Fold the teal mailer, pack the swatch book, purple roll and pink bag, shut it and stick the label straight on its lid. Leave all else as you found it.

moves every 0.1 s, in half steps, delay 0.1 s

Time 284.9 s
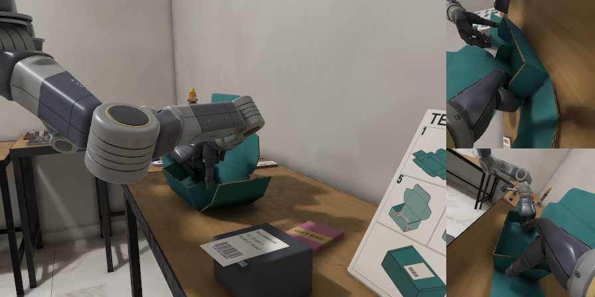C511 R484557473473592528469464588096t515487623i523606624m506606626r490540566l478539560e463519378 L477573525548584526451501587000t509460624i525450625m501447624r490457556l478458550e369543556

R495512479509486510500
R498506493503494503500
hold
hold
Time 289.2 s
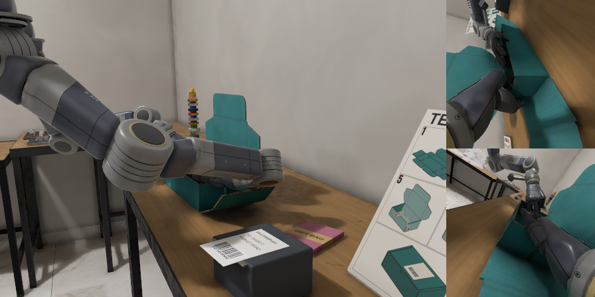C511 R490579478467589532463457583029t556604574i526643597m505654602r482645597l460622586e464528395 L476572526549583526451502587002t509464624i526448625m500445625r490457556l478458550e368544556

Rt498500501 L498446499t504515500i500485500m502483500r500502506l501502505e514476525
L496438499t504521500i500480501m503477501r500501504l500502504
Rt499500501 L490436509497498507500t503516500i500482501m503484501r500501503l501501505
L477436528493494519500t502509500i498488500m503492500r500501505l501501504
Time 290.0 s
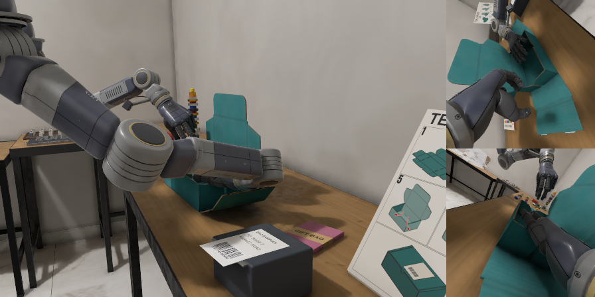C511 R490579478467589532463457583029t555604575i526643597m505654602r482645597l460622586e464528395 L466548537526595520443498582052t514487624i524420625m506420625r490460565l479461559e373530568

Rt499500501 L453462578482484540500e500444534
L455472579485486535500e495454526
L460488571490488526500
Rt499500500 L470508555495494513500
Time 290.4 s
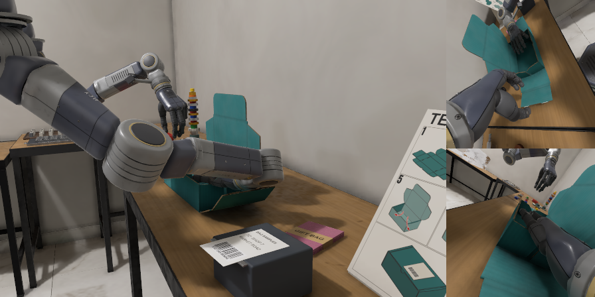C511 R490579478467589532463457583030t556603575i526643597m505654602r482645597l460622586e464528394 L454541554497600509435491576052t515487624i524420625m506420625r490460566l479461559e372519575

L485516535
Rt498501500 L495510513
hold
hold
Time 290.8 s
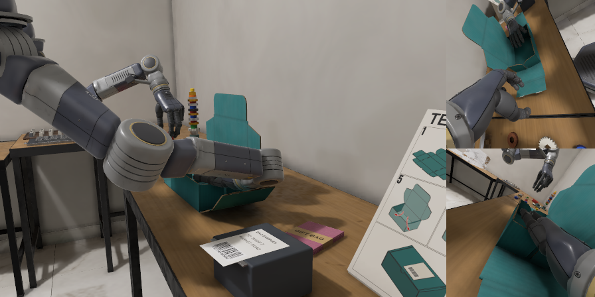C511 R490579479467589531463457583029t556604574i526643597m505654602r482645597l460622586e464528395 L451543560494600507434491575052t515487624i524420625m506420625r490460566l479461559e369519575

Rt499500501 L501500498502500501500
hold
Rt500500501 L506514496493502495500
L512540490480506484500
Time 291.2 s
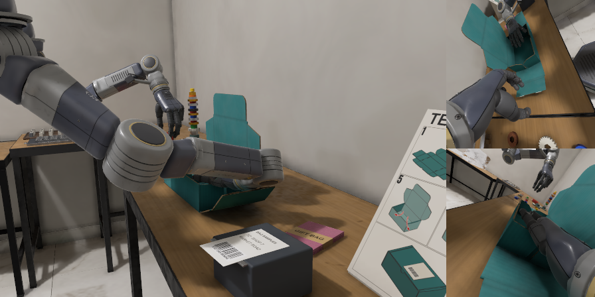C511 R490579478467589532463457583030t557603575i526643597m505654602r482645597l460622586e464528394 L451544560494600507434490575052t515487624i524420625m506420625r490460566l479461559e369519575

L516564487472506477500
Rt499500500 L518574486467508475500
Rt498501500 L516574485472508479500e488554459
Rt497501500 L511566487480504484500e491538469
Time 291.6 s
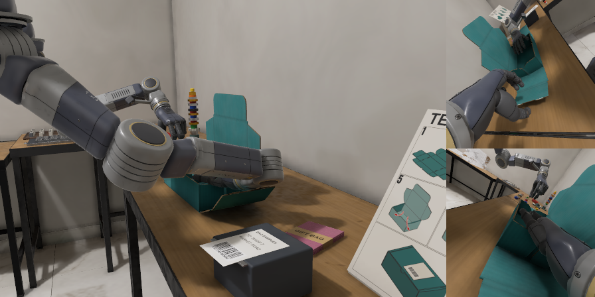C511 R490579479467589532463457583030t557603574i526643597m505654602r482645597l460622586e464528395 L454555557508599489438514577052t515487624i524420625m506420625r490460566l479461559e367531568

L506556489488502491500
L504550489495500496500
L508534484499500497500
L511514476
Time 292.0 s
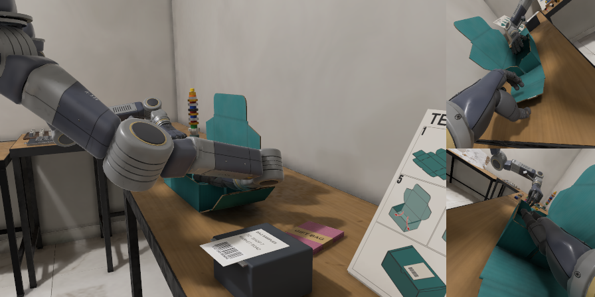C511 R490579479467589532463457583029t554605574i526643597m505654602r482645597l460622586e464527395 L456569554516596478442527576052t515487624i524420625m506420625r490460566l479461559e365538562

L514490469502500501500
Rt501500500 L516468463503500503500
L517458461506500507500
L519458456512500509500t501500500
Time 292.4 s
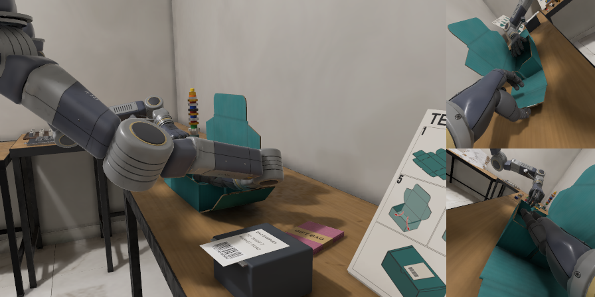C511 R490579479467589531463457583029t556604574i526643597m505654602r482645597l460622586e464527395 L460566547515597480441525577052t514487624i524420625m506420625r490460566l479461559e367539561

Rt500500501 L520460454512500507500e523476519
L519458456507500505500t501499500e523476517
Rt500499501 L518456460e525482514
L519456460e526484510
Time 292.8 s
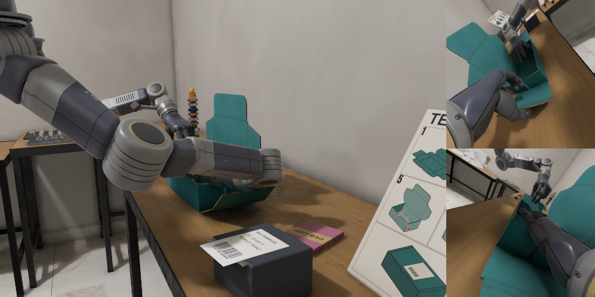C511 R490579478467589532463457583030t558603574i526643597m505654602r482645597l460622586e464527395 L463557538510599486441517579053t515488624i524420625m506420625r490460566l479461559e372534565

Rt497501501 L521460457t501498500
L520464452
L521470450
Rt498501500 L523476451
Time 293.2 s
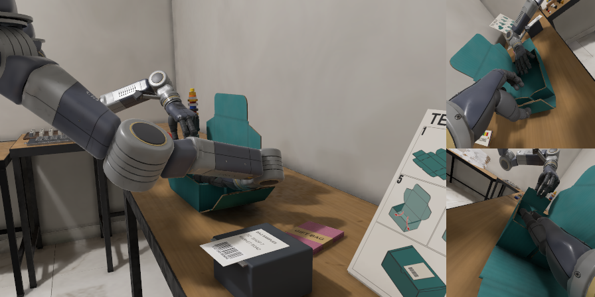C511 R490579479467589532463457583029t556604574i526643597m505654602r482645597l460622586e464528394 L467549530510598486440517578053t515487624i524420625m506420625r490460566l479461559e378531566

L522484453t500498500
Rt499500500 L520490458
Rt500500501 L519494462t500497500
Rt499500500 L516496463e522490498
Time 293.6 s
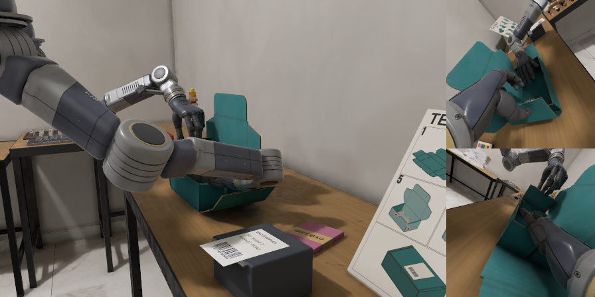C511 R490579478467589532463457582029t555604574i526643597m505654602r482645597l460622586e464528394 L472545519510598486440517578052t515487624i524420625m506420625r490460566l479461559e385529566

L510484478
L500464500
Rt494502500 L487456529504498501500
Rt496501501 L472464558508496507500
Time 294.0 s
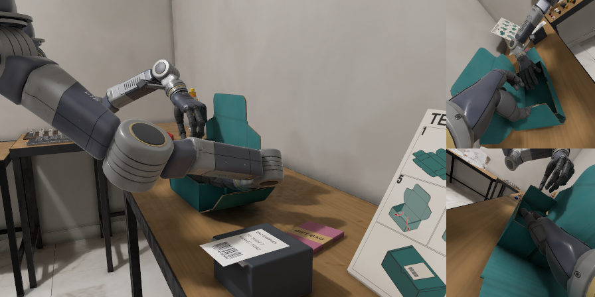C511 R490579478467589532463457582029t555604574i526643597m505654602r482645597l460622586e464528394 L474540517510599486440517579051t515486624i524420625m506420625r490460566l479461559e389526566

Rt499500501 L459478579513496511500t500500501
Rt500500501 L452490587517496513500t500501500e465466531
Rt502499501 L451496590518494515500t500502500
Rt502499501 L453498591520494516500
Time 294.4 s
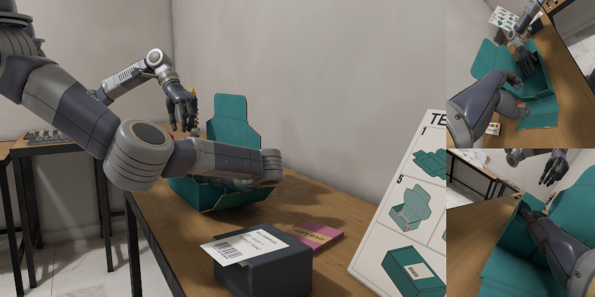C511 R490579478467589532463457583028t554605574i526643597m505654602r482645597l460622586e464527395 L464535534503600497437504577051t515486625i524420625m506420625r490460566l479461559e383520572

Rt502499501 L456506588517496513500
Rt502499500 L461518581511496511500
L467526569506498507500e463498507
Rt501499501 L474528552
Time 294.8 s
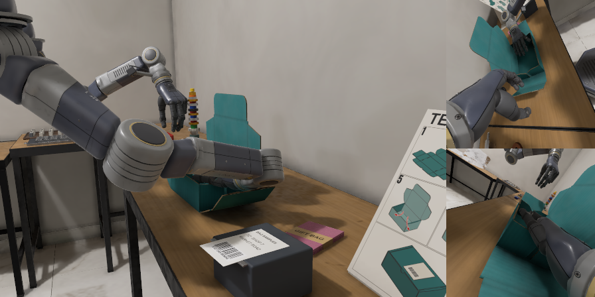C511 R490579478467589532463457583030t557603574i526643597m505654602r482645597l460622586e464528395 L455537552494600506434492575052t515487625i524420625m506420625r490460566l479461559e375517575

Rt499500501 L483522532502500501500
Rt498500500
Rt498500500 L502502501
Rt498500500
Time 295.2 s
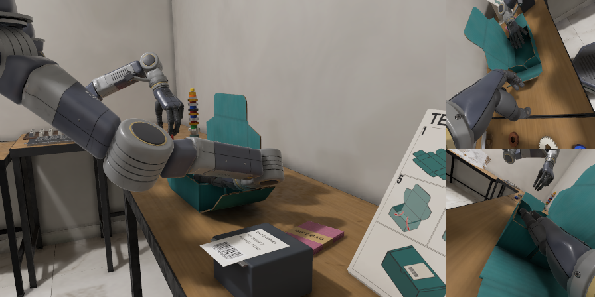C511 R490579479467589532463457583029t555604574i526643597m505654602r482645597l460622586e464527395 L450541559493599508434490575052t515487625i524420625m506420625r490460566l479461559e370518576

Rt499500500 L501500498
hold
Rt501500500
L501500496
hold
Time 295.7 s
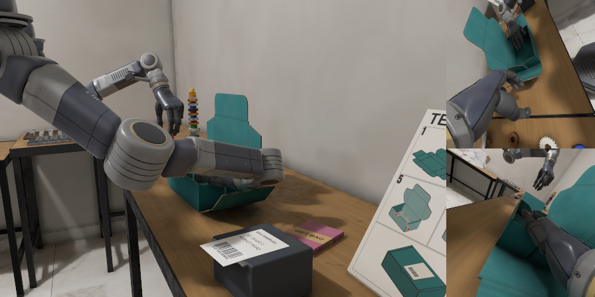C511 R490579479467589531463457583029t552605574i526643597m505654602r482645597l460622586e464527395 L451542560493599508434490575052t515487625i524420625m506420625r490460566l479461559e370518576

L501500496
Rt501500500
hold
Rt502499500 L501504498
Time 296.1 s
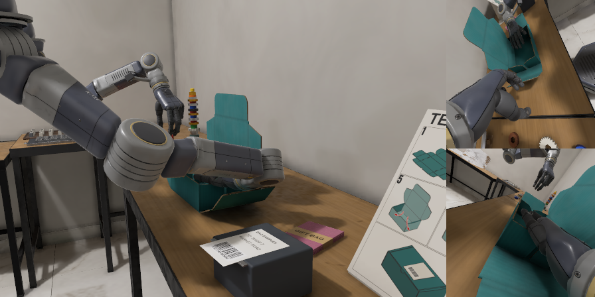C511 R490579479467589531463457583029t554605574i526643597m505654602r482645597l460622586e464527395 L451542559493599508434490575052t515487625i524420625m506420625r490460566l479461559e370518576

Rt503499501 L501528496503500503500
L504554495507500505500
Rt502499501 L508558484507500505500
Rt501499501 L513546473503502503500
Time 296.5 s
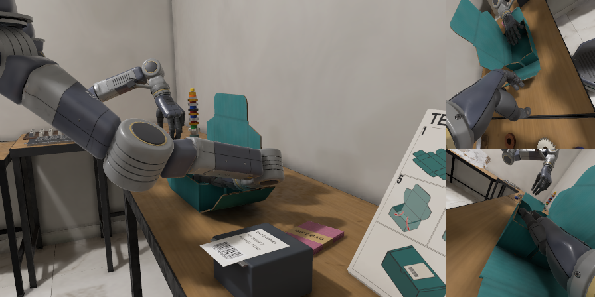C511 R490579478467589532463457582030t559603574i526643597m505654602r482645597l460622586e464527395 L451549559491599510435486574052t515487625i524420625m506420625r490460566l479461559e370520574

Rt499500501 L519518460500504500500e515506495
Rt500500501 L525492452495504496500e522498498
L524482447494504493500i500496501
Rt499500500 L524482447492504493500
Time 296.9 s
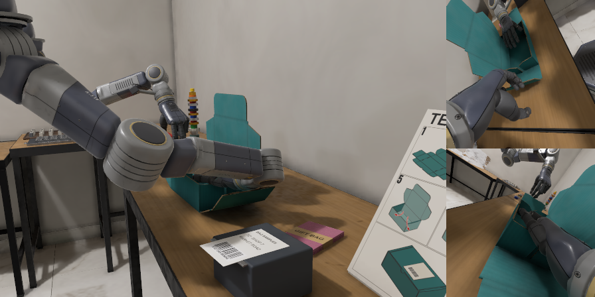C511 R490579479467589532463457583030t558603574i526643597m505654602r482645597l460622586e464527395 L455552550492599509436488576050t515487625i524423625m506420625r490460566l479461559e373522573

Rt498501500 L524482447488504491500i500495501
L524484447486506491500i500496500
L524492447486506491500
L526500448485506488500e514516486
